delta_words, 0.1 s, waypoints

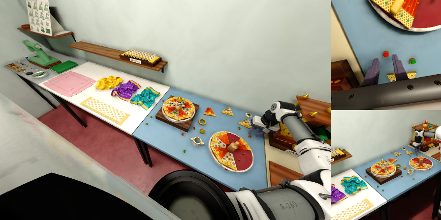R 546 601 348, 0 100 0, -89 0 46, 29. Base. Camera 1449, 0 74 67, 100 0 0

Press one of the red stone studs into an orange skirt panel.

R left 1 down 10 ccw 1 B500500500
